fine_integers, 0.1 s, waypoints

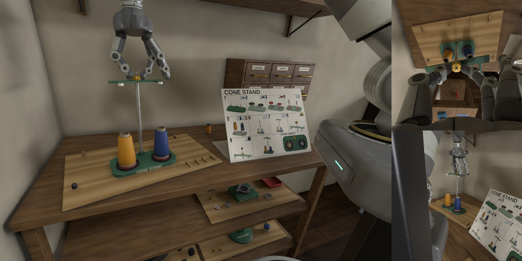R 703 -102 1106, 0 0 -100, -81 -59 0, 18, tips 0 -23 175, 30 100 175, 0 19 178, -30 94 176. Base. Camera 347 447 1170, 24 -89 -38, -96 -28 5
70273,-10164,110644,-28029,14176,0,1827,0,-2266,17549,3034,9978,17459,0,1891,17787,-3034,9421,17634,0,0,0

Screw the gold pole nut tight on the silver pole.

70326,-10220,110645,-26118,17510,-47,439,0,-1566,17349,3034,9941,17478,0,692,17387,-3034,9412,17641,-2,-1,-9
